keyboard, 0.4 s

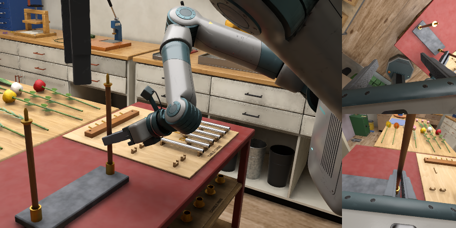R -152 424 916, -75 47 45, 52 1 85, 12. L -144 133 562, 0 100 0, -35 0 94, 128. Base. Camera 550, 2 35 94, 100 -5 0

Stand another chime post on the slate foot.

R> d1 f9 x12
